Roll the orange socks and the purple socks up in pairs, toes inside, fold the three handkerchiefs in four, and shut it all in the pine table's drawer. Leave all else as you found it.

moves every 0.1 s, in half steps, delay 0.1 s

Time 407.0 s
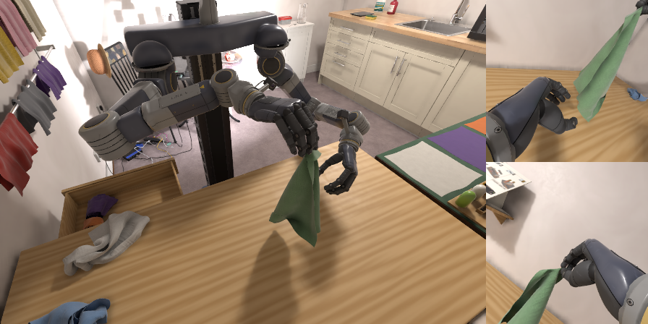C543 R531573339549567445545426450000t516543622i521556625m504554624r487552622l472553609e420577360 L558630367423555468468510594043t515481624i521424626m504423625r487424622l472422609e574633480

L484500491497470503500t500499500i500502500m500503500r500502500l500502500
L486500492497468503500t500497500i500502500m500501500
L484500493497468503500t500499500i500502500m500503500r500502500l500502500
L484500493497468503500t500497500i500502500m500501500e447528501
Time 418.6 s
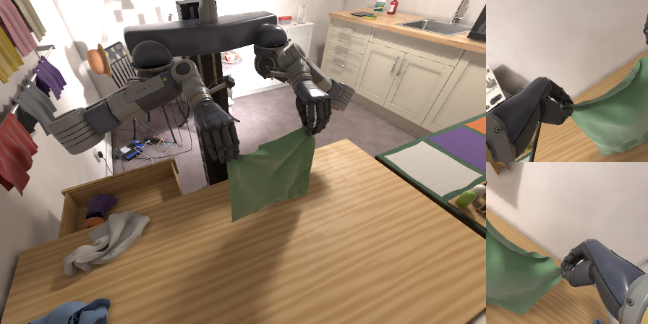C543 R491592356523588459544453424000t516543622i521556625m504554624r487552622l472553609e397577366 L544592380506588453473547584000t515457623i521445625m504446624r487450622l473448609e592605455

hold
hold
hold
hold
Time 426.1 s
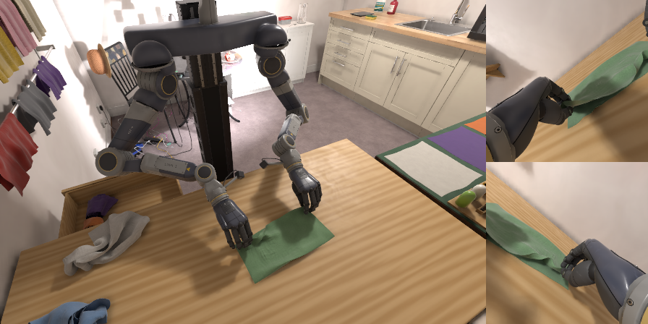C543 R498662337527587458548450428000t516543622i521556625m504554624r487552622l472553609e394624389 L550662365518587453469550581000t515457623i521445625m504446624r487450622l473448609e562641483

hold
R494500499 L504500506
R490502498 L508500508
R487504499 L508502508
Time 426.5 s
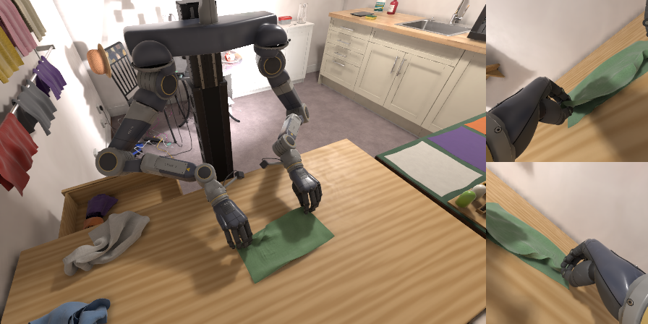C543 R498662337527587458548450428000t516543622i521556625m504554624r487552622l472553609e393624389 L550662365518587453469550581000t515457623i521445625m504446624r487450622l473448609e563641484

R489504500 L506502507
Rt500503499i500496499r500501500l500501500 Lt501496499i500504499r500498500l499498500
R497500501t499496501i500501500m500503501r500505500l500505500 L501498503t501503501i500499500m500497501r500493500l499493500
R497498501t499492502i500503500m500505501r500508500l500506500 Lt500508502i500496500m500495501r500492500l500493500
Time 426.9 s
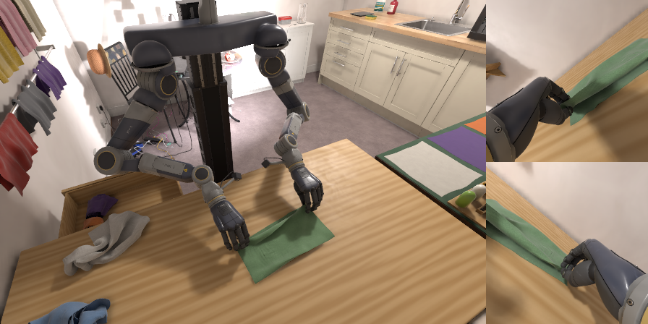C543 R496663336527587458548450428000t516543622i521556625m504554624r487552622l472554609e392624390 L552663367518587453469550581000t515457623i521445625m504446624r487450622l473448609e563640485

Rt499491502l500507500 Lt500509502i500496500m500494501r500492500
R498498504t500494501 Lt500506501m500497500l500495500
hold
hold
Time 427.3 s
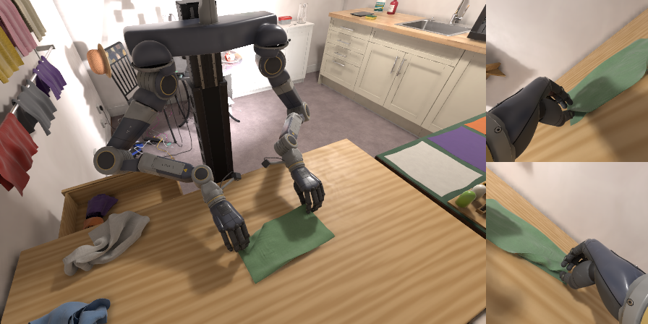C543 R496663337527587458548450428009t515535624i521559625m504559625r487560622l472561609e391623390 L552662367518587453469550581009t515465625i521441626m504441625r487441622l473441609e563640485

Rt500497500i500503500m500503500r500503500l500503500 Lt500502500i500497500m500497500r500498500l500497500
hold
R499498502t500498500m500502500r500502500 Lt500502500i500498500r500498500
hold
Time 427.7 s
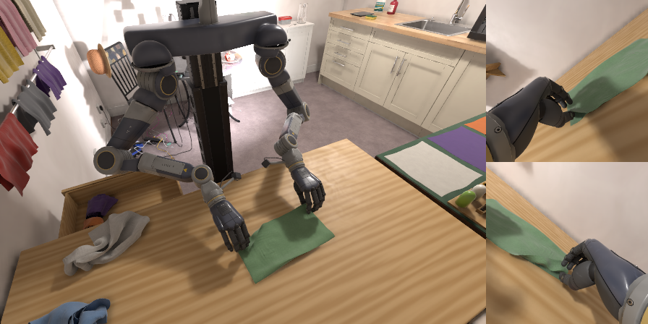C543 R496663337527587458548450428014t515532624i521561625m504561625r487562622l472564609e391624390 L552662367518587453469550581013t515467625i521439626m504439625r487439622l472436609e563640485

Rt500498500i500503500m500502500r500502500l501503500 Lt500503500i500498500m500498500r500497500l500497500
R499496502 Lm500498500
R498496504t500497500m500503500r500503500 Lt500503500i500497500m500497500r500497500l500497500
R496496505l500501500 L499498506
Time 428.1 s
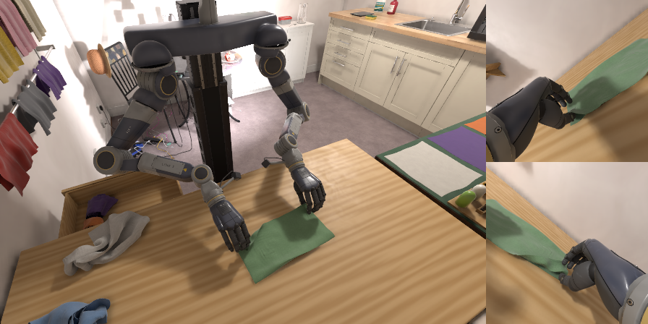C543 R496662337527587458548450428019t515530624i521564625m504564625r487564622l473567609e391623390 L552662367518587453469550581018t515470625i521437626m504436625r487436622l472433609e563640485

R492494508t500498500i500501500m500502500r500502500l500501500 L497498512t500502500i500498500m500498500r500498500l500498500
R491490511 L496496520r500499500
R487488514t500498500i500502500m500501500r500501500l500502500 L494494524t500502500i500499500m500499500r500499500
R486488516m500501500r500501500 L493492525i500499500
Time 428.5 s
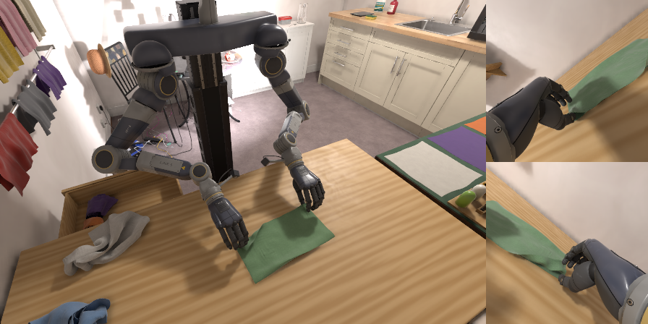C543 R494661338527587458547450428022t515528624i521565625m504566625r487566622l473568609e390623391 L551662369518587453469550581023t515472625i521434626m504434625r487434622l472431609e564640487

R487486514m500501500r500501500 L494492528i500498500m500499500r500499500l500499500
R491484511m500501500r500501500l500501500e489486495 L496492529i500499500r500499500
R494484508502498501500t500497500i500503500m500503500r500503500l500503500 L498492525t501501500i500499500m500499500r500499500l500499500
R498482504505486504500 L499488522502502501500r500499500
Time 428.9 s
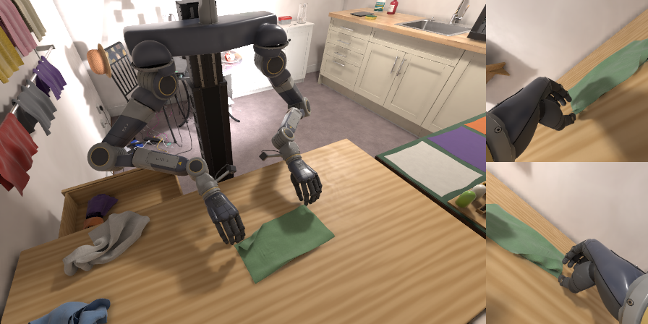C543 R492658341527587458548450428025t515527624i521567625m504567625r487567622l473570609e387621392 L550660375518587453469550581025t514473625i521433626m504433625r487433622l472431609e565638492

R503478499509474510500t500496500i500504500m500504500r500504500l500504500 L503482519504504500500t500501500i500499500m500499500r500499500l500499500
R506472496510468513500 L505478518504506500500t500501500
R511468496510466513500t501496500i500503500m500503500r500503500l500503500 L505472518504508502500m500499500r500499500l500499500
R512466497511466514500m500502500r500502500 L507468518504506502500
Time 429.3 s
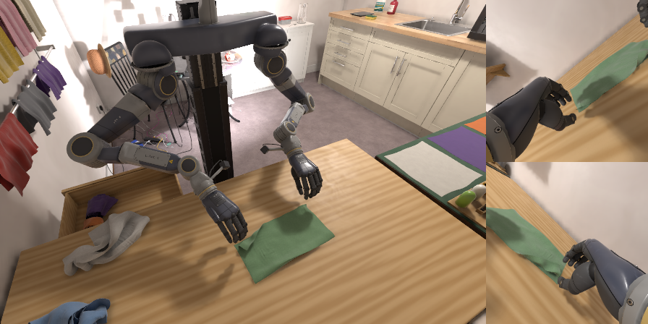C543 R492653341527591469565459436033t514523624i521571625m504571626r487572622l473574609e384606382 L551656379516588455472548583027t515474625i521432626m504432625r487432622l472430609e570634494

R512464497511468514500t500496500i500504500m500503500r500503500l500503500 L508468517505506502500t500501500i500499500m500499500l501499500
R513464495512468512500m500503500l500503500 L508468517505506502500
R513466495510470511500r500502500 L508470517504506502500l500499500
R508476497506482507500 L504480511502504501500
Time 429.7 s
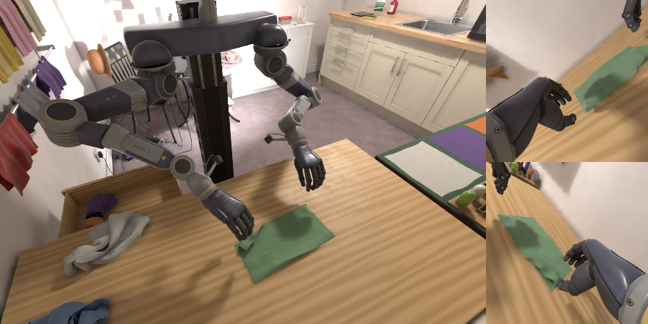C543 R495646340524596483582471451041t515519624i521575625m504575626r487575622l473577609e390574370 L553650382512590457475545586029t515475625i521431626m504431625r487431622l473429609e576627496

Re507486499
Re483532503
R496500500e481540504
Re482542505
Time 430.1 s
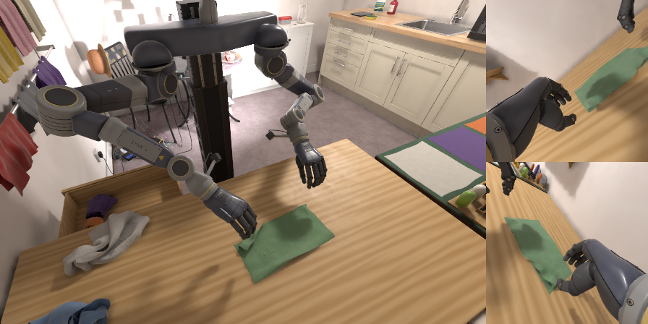C543 R496644340523596486585473455041t515519624i521575625m504575626r487575622l473578609e393566369 L553648383512590458476544586029t515475625i521431626m504431625r487431622l472428609e579625497

Re482552507
Re481554509
Re482560512
Re485570515
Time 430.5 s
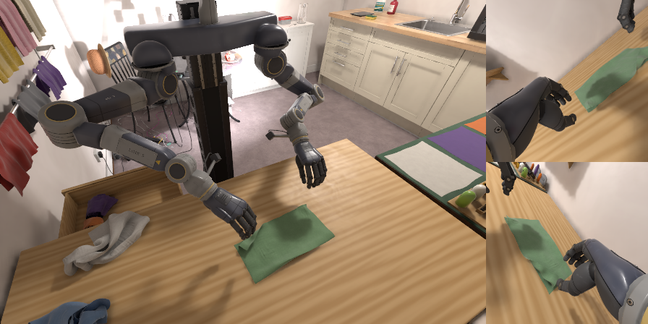C543 R496644340523596486585473455041t515519624i521575625m504575626r487575622l473578609e389576371 L553648383512590458476544586029t515475625i521431626m504431625r487431622l472428609e579625496

Re487576518
Rt500499500m500501500r500501500l500501500e493576521
R502494501503492503500t500498500i500501500m500502500r500502500l500502500e505530504 L502494505500502500500r500499500
R505482498507478510500e519474482 L507484510502504501500
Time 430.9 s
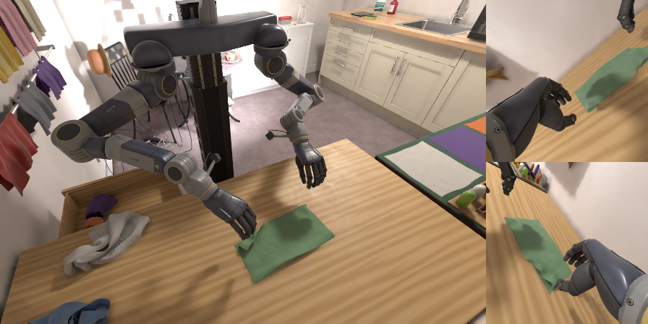C543 R496644340523597487586474456042t515518624i521575625m504576626r487576622l473578609e386592375 L553648383512590458476544587029t515475625i521431626m504431625r487431622l472428609e578625496

R508480497505478509500 L507482510504504502500
R506488501503488503500
hold
hold
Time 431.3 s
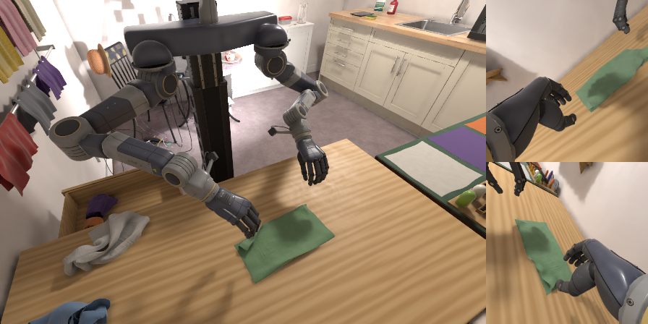C543 R497641339519598493592480465045t515517624i521576625m504577626r487577622l473579609e388588372 L554646384510591459477542588029t515475625i521431626m504431625r487430622l472428609e582621497

R502500501498498499500
R514506502498488504500
R531510503499476506500i500501500
R543512502499468506500
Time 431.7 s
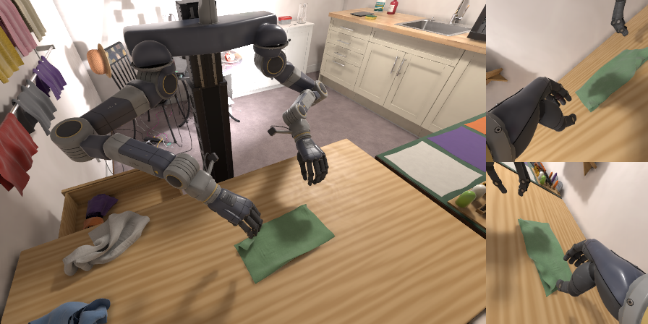C543 R499642340518598494594481472045t515517624i521576625m504577626r487577622l473579609e390588371 L554645384510591459477542588029t515475625i521431626m504431625r487430622l472428609e582621497

R549514502499468506500
R553516504499468506500
R553516504499468506500t500499500r500501500l500501500e571514477
R555516505499468506500
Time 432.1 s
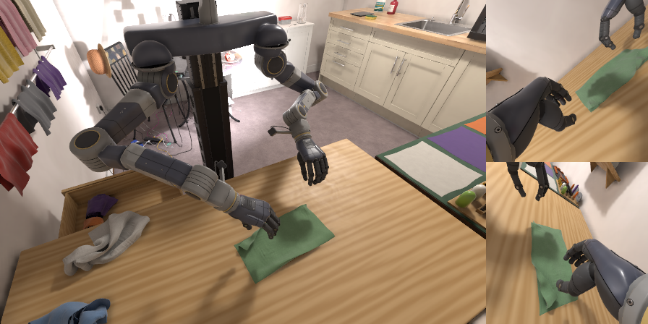C543 R510646340514599498599486496045t515517624i521577625m504577626r487577622l473579609e403592366 L554646384510591459477542588029t515475625i521431626m504431625r487430622l472428609e582621497

R553516504498468505500
R551518503498468505500
R547520503499470506500i500501500m500501499
R540520503499470506500
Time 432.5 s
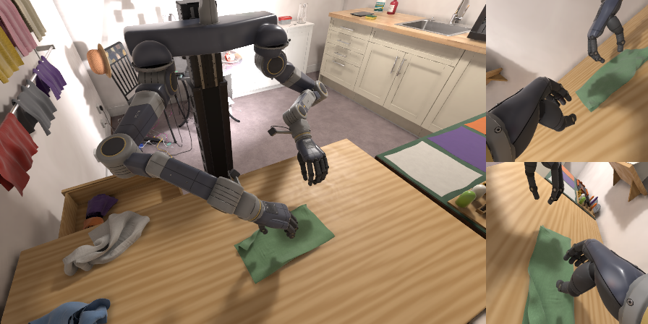C543 R522650340509600500598491520046t515516624i521577625m504577626r487578622l473580609e419595362 L554646384510591459477542588029t515475625i521431626m504431625r487430622l472428609e582621497

R532520501498468505500t500499500m500501500r500501500l500501500
R523520502498468505500
R514520502499470506500
R505522502500482504500
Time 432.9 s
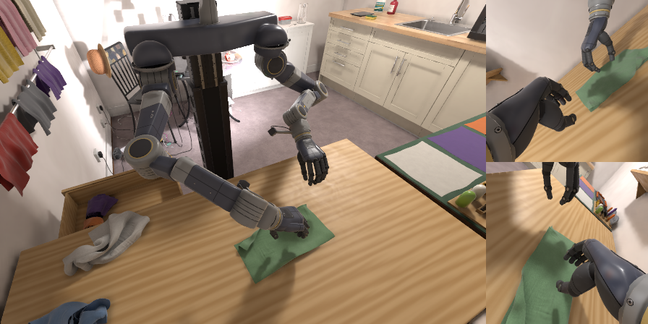C543 R529655340504600501590495543048t515515624i522578625m504578625r487579622l473581609e436597363 L554646384510591459477542588029t515475625i521431626m504431625r487430622l472428609e582621497

R501522503e518502504
R497526501
R497526501498500499500
R497526501
